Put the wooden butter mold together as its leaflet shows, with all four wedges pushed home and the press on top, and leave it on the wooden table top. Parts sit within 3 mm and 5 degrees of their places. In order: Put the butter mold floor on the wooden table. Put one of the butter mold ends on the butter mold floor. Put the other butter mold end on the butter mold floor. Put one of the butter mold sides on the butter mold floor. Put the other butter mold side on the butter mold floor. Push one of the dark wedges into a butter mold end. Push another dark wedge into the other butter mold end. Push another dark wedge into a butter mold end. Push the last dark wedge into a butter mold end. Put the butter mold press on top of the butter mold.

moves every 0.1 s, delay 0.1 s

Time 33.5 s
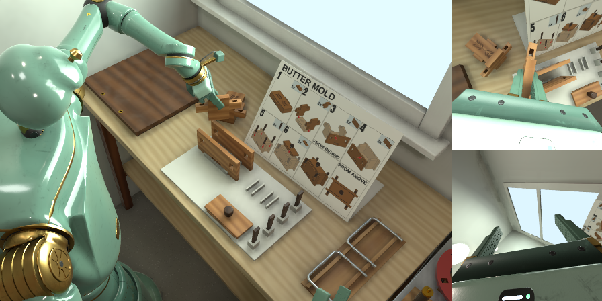C548 R547667323542439567551577538110e454722283 L499723500550586506512500401015e407668529

L517500562501514500500
L519500562501514499500
L519500562501514499500e513495499
L519500561501514500500e524492498
L518501555501513500500
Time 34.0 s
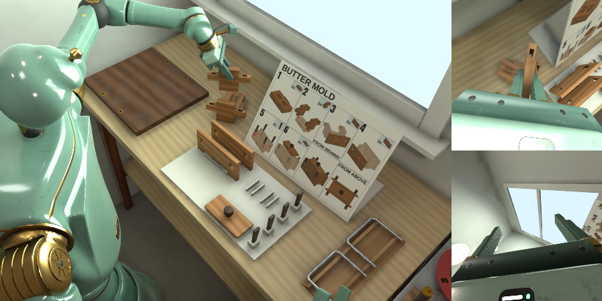C548 R547668323542439567551577538110e454722283 L509724536549586491483499402015e410667528

L516504548501511500500
L513510537501509500500
L509518527501506500500
L506528517501504500500
L503537509501503500500
